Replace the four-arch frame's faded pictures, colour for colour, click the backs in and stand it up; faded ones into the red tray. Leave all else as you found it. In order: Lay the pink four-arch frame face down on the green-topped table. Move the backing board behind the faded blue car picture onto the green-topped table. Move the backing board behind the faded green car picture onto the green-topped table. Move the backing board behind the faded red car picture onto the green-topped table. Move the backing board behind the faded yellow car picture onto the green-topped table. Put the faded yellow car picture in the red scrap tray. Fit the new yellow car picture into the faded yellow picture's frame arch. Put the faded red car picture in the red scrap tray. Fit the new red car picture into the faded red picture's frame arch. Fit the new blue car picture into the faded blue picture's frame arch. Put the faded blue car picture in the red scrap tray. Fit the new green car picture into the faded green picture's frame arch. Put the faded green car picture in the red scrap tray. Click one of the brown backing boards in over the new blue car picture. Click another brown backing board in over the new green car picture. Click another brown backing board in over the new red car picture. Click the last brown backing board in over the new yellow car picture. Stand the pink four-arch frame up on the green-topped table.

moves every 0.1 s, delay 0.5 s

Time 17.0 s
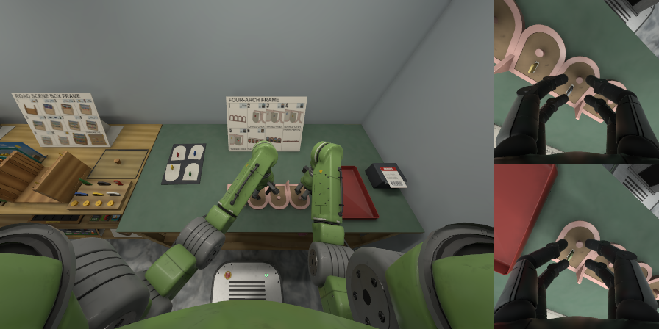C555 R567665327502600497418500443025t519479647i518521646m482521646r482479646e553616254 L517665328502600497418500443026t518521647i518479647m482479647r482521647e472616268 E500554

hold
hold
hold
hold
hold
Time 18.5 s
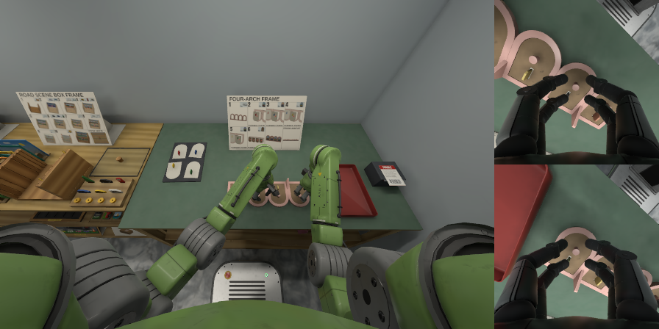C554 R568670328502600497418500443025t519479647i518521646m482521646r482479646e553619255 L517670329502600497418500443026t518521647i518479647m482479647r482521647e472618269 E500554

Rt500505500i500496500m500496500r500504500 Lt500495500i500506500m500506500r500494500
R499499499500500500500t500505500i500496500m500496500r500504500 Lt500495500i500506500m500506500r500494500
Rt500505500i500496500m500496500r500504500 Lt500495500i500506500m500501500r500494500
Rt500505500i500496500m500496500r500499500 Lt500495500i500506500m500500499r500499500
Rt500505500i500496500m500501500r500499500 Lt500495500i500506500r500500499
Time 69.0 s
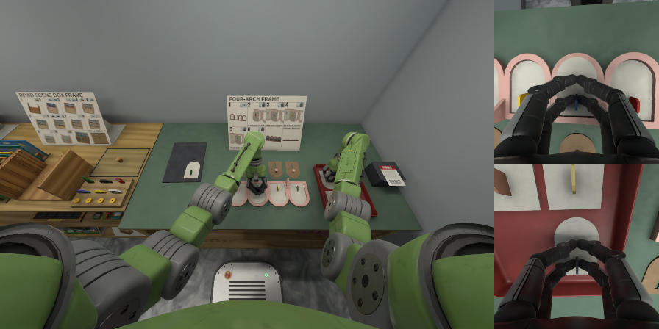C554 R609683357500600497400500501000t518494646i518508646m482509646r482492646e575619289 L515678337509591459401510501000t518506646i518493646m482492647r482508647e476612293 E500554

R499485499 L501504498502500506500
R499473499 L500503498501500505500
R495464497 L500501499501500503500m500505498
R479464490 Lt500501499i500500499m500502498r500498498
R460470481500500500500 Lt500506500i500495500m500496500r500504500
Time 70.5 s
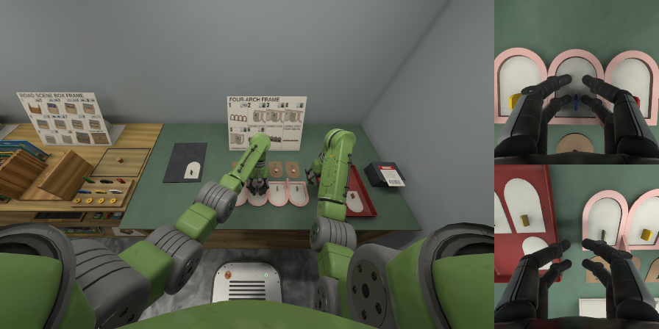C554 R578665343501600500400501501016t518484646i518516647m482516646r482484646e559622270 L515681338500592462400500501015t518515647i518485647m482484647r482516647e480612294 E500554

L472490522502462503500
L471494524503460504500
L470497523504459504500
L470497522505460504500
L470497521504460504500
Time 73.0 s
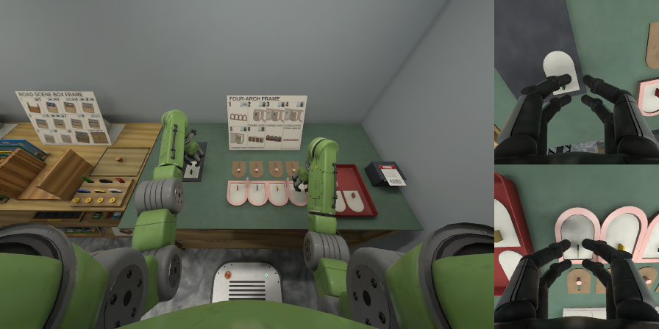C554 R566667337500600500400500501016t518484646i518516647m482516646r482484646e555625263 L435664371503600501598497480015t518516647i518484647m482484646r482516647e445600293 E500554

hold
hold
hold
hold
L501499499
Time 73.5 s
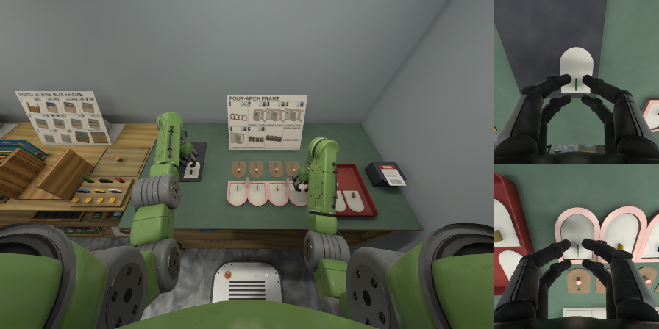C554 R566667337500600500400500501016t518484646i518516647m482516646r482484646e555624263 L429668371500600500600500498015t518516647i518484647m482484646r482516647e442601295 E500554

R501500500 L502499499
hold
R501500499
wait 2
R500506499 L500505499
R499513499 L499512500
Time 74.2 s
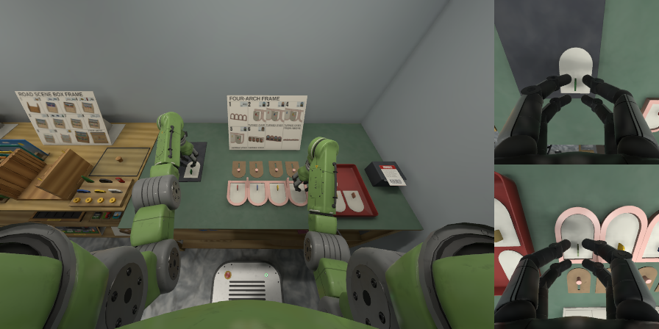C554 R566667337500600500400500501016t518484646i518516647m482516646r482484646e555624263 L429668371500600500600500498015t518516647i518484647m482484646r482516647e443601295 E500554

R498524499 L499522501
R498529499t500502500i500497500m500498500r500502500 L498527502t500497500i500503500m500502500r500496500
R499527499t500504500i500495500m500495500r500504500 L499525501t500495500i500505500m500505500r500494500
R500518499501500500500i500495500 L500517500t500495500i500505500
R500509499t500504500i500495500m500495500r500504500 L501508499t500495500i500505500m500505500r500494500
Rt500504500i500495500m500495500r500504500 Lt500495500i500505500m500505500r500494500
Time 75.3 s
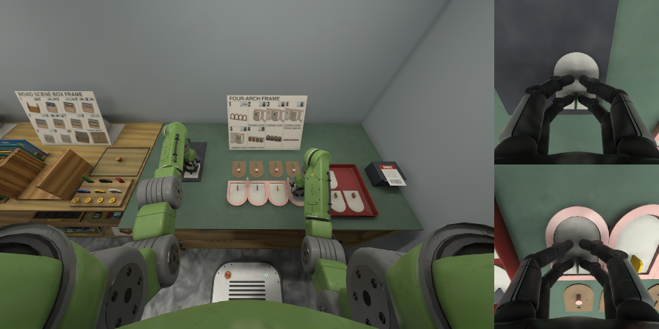C554 R565681337500600500400500501005t518489646i518510647m482511647r482488646e554631261 L429681372500600500600500498004t518509647i518490647m482489647r482509647e442605297 E500554

R500499499t500502498i500494497m500493497r500504497 L500498499
R500493498i500494497 L500492499
R500484499 L500484499r500494498
R501470499 L501470499
R505460500 L505461498500503500500
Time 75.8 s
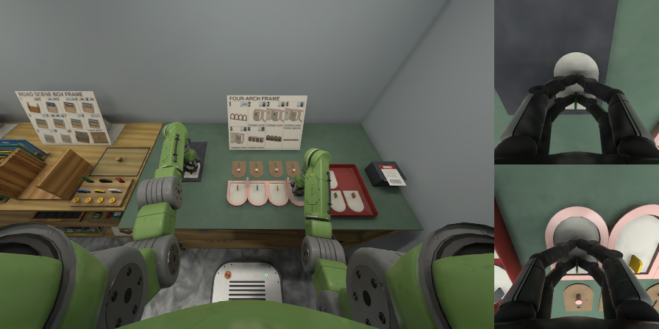C554 R565681337500600500400500501000t518493647i518507648m482509647r482492647e554631261 L429681372500600500600500498000t518506646i518494646m482491647r482507647e442605297 E500554

R524462506 L521463495501514500500
R545471513 L539475491501526500500e517500488
R561483518 L554486489501536501500e523507486
R568491520 L562493488501540501500e524508487
R571497520 L564497488500542500500
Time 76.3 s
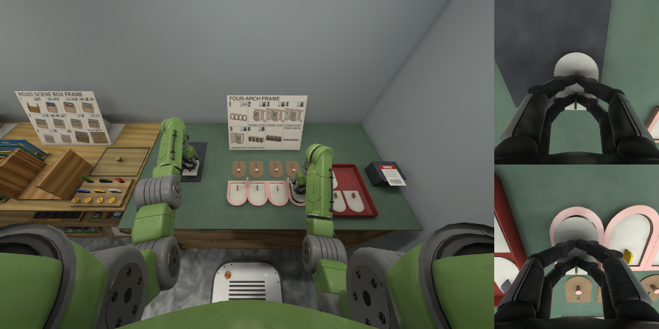C554 R566673337500600501400500501000t518492646i518505647m482507646r482491646e554629262 L429672372500600501600500498000t518506646i518493646m482491647r482507647e443603296 E500554

R571497520 L563497487501542500500
R570498520 L562497487501543500500
R568500520 L562498486501543500500
R561502518 L562497485501542499500
R550505515 L562498484501541499500
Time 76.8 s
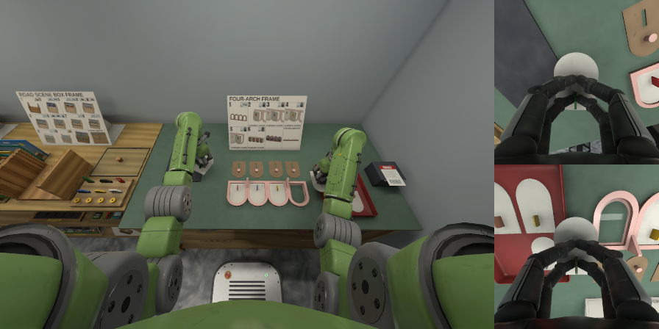C554 R591663345499600500400499501000t518492646i518505647m482507646r482491646e563620273 L452663368500600503585502448000t518506646i518493646m482491647r482507647e451603289 E500554

R531509509 L562498484501542499500
R514511504 L562498484501542499500
R503508501 L562499482500542498500
R499502500 L561499481500541498500
Rt500502499i500496498 L561499481501541498500
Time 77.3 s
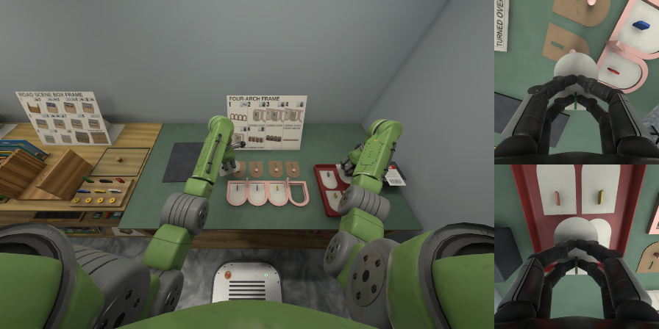C554 R625664355499600499400499501000t518492646i518505647m482507646r482491646e582610289 L483662361502600505527505404000t518506646i518493646m482491647r482507647e462606284 E500554

L563499480501542497500
L563500479500542497500
L563499479500541498500
L562499479501541498500
L561499479501540497500
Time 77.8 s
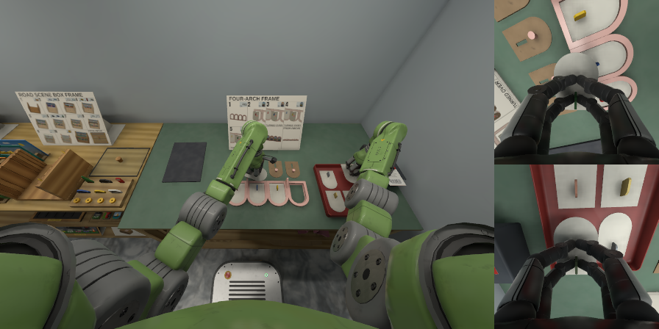C554 R631667357500600500400500501000t518492646i518505647m482507646r482491646e587608293 L515661353506600503456506411000t518506646i518493646m482491647r482507647e473606283 E500554

L554501481500536497500
L545503484500530498500
L527508490500519498500
L512510495501509498500
L502508498
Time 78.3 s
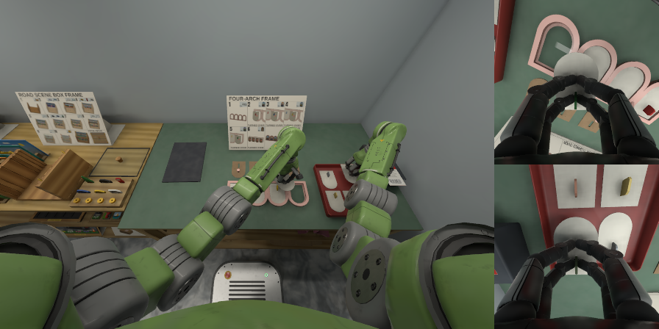C554 R631667357500600500400500501000t518492646i518505647m482507646r482491646e587608293 L548662342510600498407508464000t518506646i518493646m482491647r482507647e489603285 E500554

Re501498502 L499502499e501507501
Le501505502
L498499499500500500500
Rt500502499
hold
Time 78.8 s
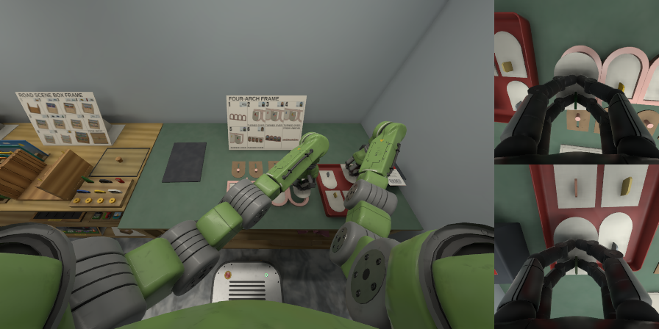C554 R630667357500600500400500501000t518492646i518505647m482507646r482491646e586608293 L564665337510599494401510501000t518506646i518493646m482491647r482507647e501599288 E500554

hold
hold
hold
hold
R498498498 L498499499
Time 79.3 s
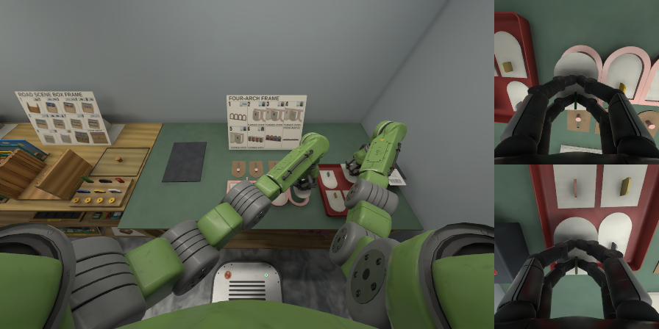C554 R631667357500600500400500501000t518492646i518505646m482507646r482491646e586608293 L564665337510599494401510501000t518506646i518493646m482491647r482507647e501600287 E500554

L497499499
R498498498
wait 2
R498503499499499500500 L499505498
R498509500498499500500 L498512498
R498517500498500500500 L498520497
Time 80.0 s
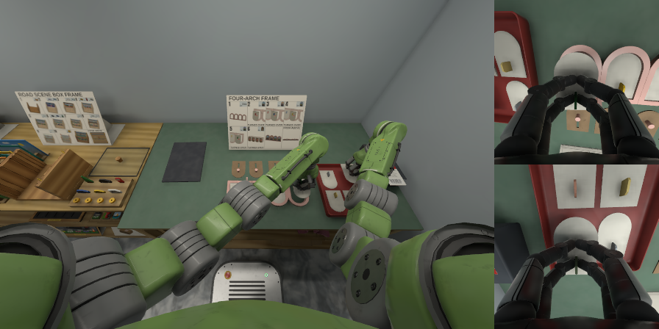C554 R630667357500600500400500501000t518492646i518505646m482507646r482491646e586608293 L564665337510599494401510501000t518506646i518493646m482491647r482507647e501601287 E500554

R499522500498500499500 L498524498
R499524499 L498522498
R499521499 L499516498501500500500
R499517498 L499511498
R499512498 L499507498
R499505498t500499499i500500499m500498499r500502499 L498503499500500500500
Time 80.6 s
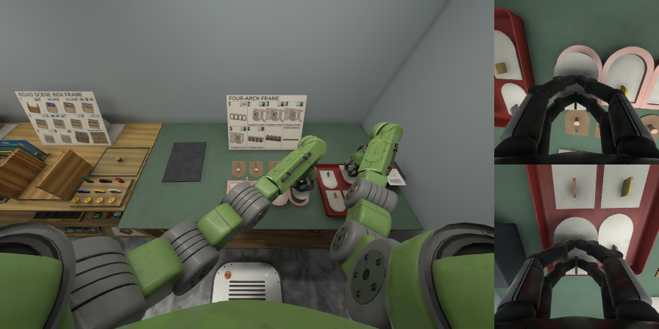C554 R630670357500600498400500500000t518492646i518505646m482507646r482491646e587608294 L564670337510599494401510501000t518506646i518493646m482491647r482507647e501602287 E500554

R498501498500500500500t500494500i500507500m500504500r500497500 L498500500
Rt500492500i500511500m500508500r500494500 L497499501
R499499499t500493501m500509501r500493501 L496499502
Rm500506500r500495500 L497501501501500503500
L499503499501500505500m500505498
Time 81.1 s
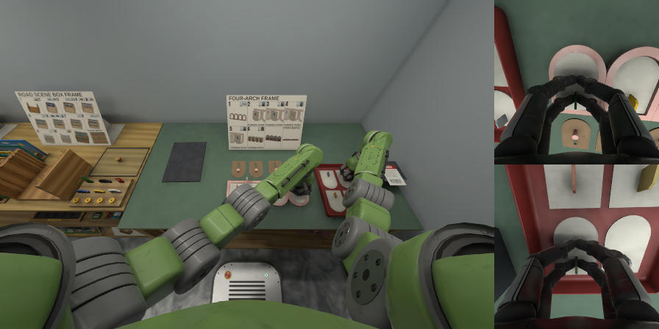C554 R630681357500600497400500500000t518492646i518505646m482507646r482491646e587610295 L564679336510599494400510501000t518506646i518493646m482491647r482507647e501605287 E500554

L500504498502500506500
L500503498502500506500
L500502498
L499501498501500503500
Lt500501499i500500499m500502498r500498498
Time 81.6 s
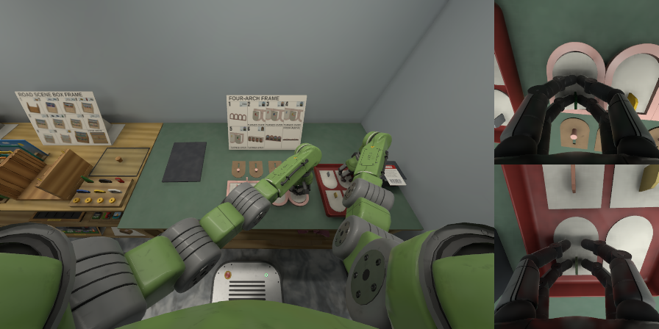C554 R630682357500600496400500500015t518484646i518515646m482515647r482485647e587610295 L563679338508599495400508501000t518506646i518493646m482490647r482507647e502604288 E500554

Lt500506500i500495500m500497499r500505499
Lt500509501i500492501m500494500r500509500
Lt500508501i500492501m500494501r500509501
hold
hold
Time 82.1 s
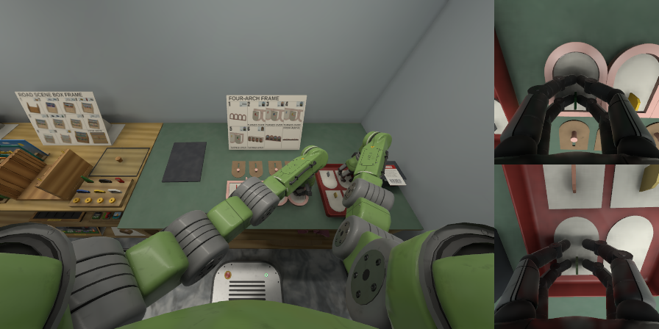C554 R630682357500600496400500500016t518484647i518516646m482516646r482484646e587610295 L563681338500600497400500501000t518506646i518493646m482490646r482507647e507599290 E500554

Lm500499500r500501500
hold
R499493499
R499486499
R498473499
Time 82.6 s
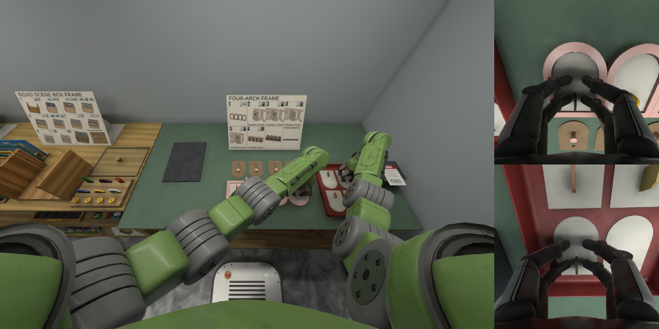C554 R630682357500600496400500500016t518484647i518516646m482516646r482484646e587610295 L563682337499600497400499501014t518515647i518485646m482485646r482515647e507599290 E500554

R494465498t500497500i500503500m500503500r500497500 L498497498
R478464500t500495500i500505500m500505500r500495500 L498492498
R458473502t500496500 L498483499
R441483504e471504495 L496469500e500497501
R434491505 L488460501t500503500i500497500m500498500r500503500
R431495504 L467466507t500505500i500495500m500495500r500505500
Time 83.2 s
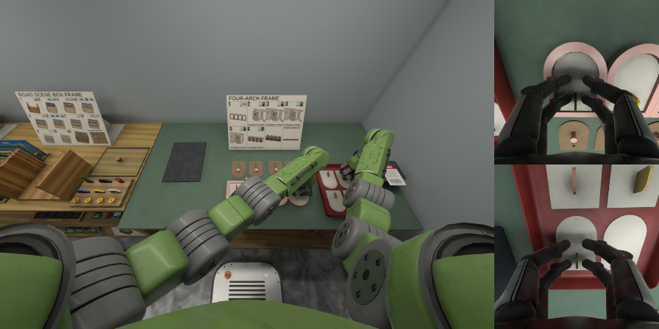C554 R630677357500600497400500500016t518484647i518516646m482516646r482484646e586609294 L563682337499600497400499501016t518516647i518484646m482484646r482516647e507599290 E500554

R431496504 L445480514
R431495505 L431489519
R431496505 L428493521
R432496504 L428495521
R433495504 L428496521
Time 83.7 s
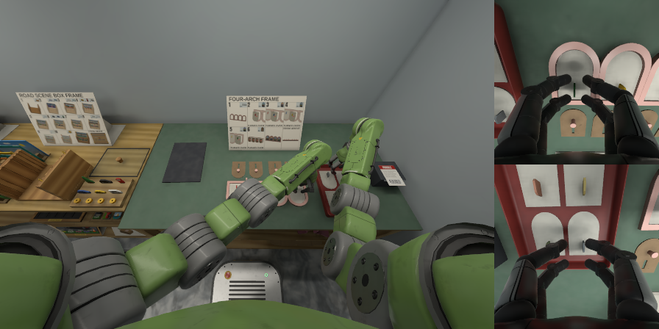C554 R609666359501600497400501500026t518479647i518521646m482521646r482479646e575612291 L562672338499600497400499501016t518516647i518484646m482484646r482516647e505600288 E500554

R433495505 L428496520
R433496505 L427496520499500500500
R433496505 L427495521
R433495504 L427495521
R433496504 L428495520
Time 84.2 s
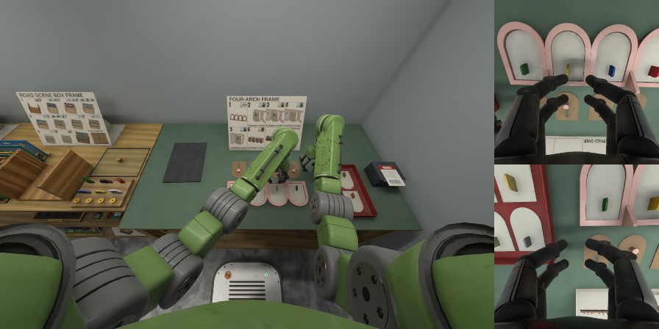C554 R575664362501600497400501500026t518479647i518521646m482521646r482479646e560616289 L531665348500600498400500501025t518521647i518479647m482479647r482521647e486608287 E500554

R436496504 L430496519
R444499504 L437498517
R456502502 L448501515
R473507501 L468506509
R488509500 L485510503
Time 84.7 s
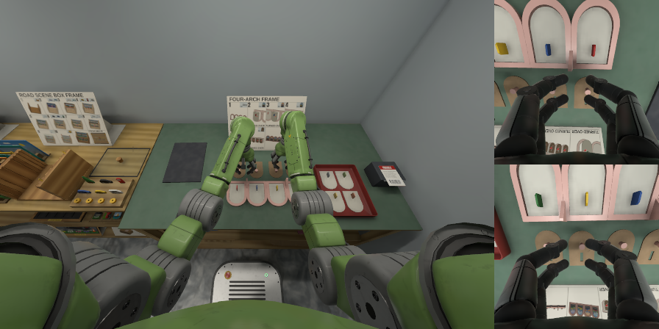C554 R542662365501600496400501500026t518479647i518521646m482521646r482479646e547616291 L495663359501600497400501501025t518521647i518479647m482479647r482521647e469611288 E500554

R498507499 L496507500
R501502498501501501500
hold
hold
hold
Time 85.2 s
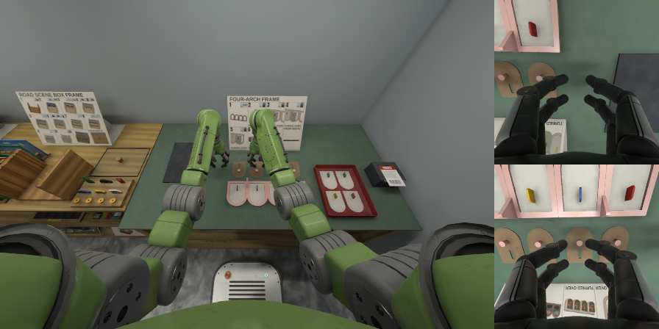C554 R516663367501600496400501500026t518479647i518521646m482521646r482479646e536614296 L467663367501600496400501501025t518521647i518479647m482479647r482521647e459610293 E500554

L500500499
R502500499 L501500499
L502500499
hold
R501499499
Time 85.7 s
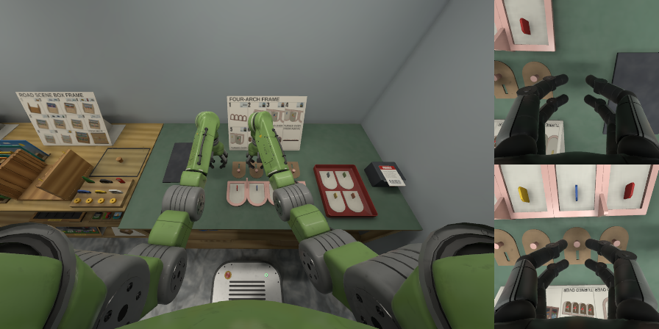C554 R515665367500600497400500501026t518479647i518521646m482521646r482479646e536615295 L465665368500600497400500501025t518521647i518479647m482479647r482521647e458611293 E500554

hold
hold
B500497500
B499488500
B498474500
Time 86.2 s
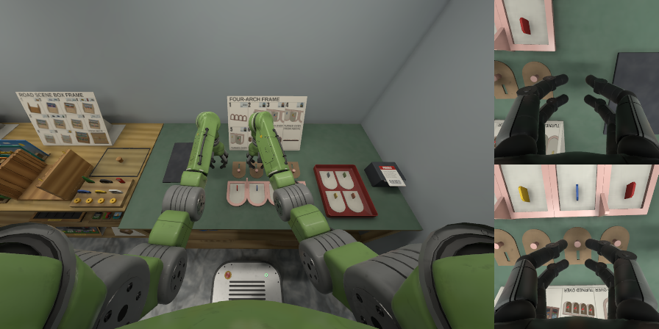C554 R516665367500600497400500501026t518479647i518521646m482521646r482479646e536615295 L466666368500600496400500501025t518521647i518479647m482479647r482521647e458611293 E500554

B498460500
L507498498 B497449500
B497442500
B497439500
B497439500
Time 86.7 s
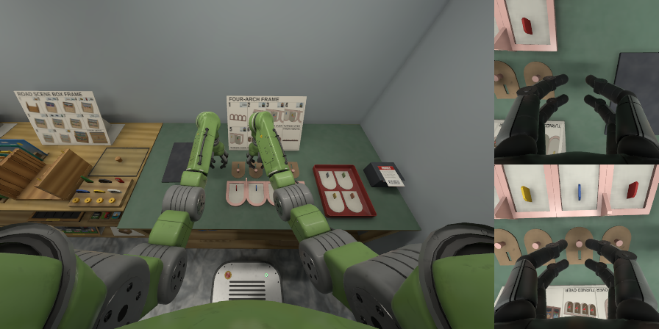C554 R517665367501600497400501501026t518479647i518521646m482521646r482479646e537615295 L467666368501600496400501501025t518521647i518479647m482479647r482521647e459611293 E500554

B497443500
B497451501
B498461500
B498474500
B499487500
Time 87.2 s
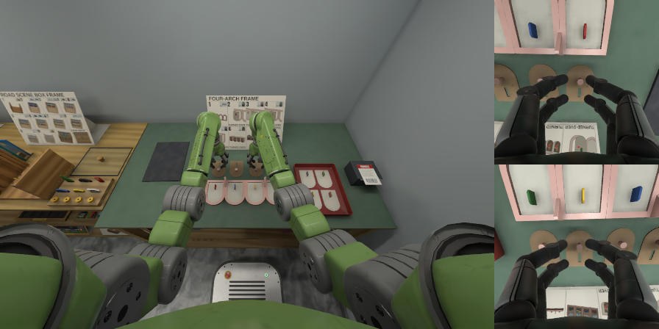C554 R516665367500600497400500501026t518479647i518521646m482521646r482479646e532615296 L466665368500600497400500501025t518521647i518479647m482479647r482521647e454611293 E500554

hold
hold
hold
hold
hold
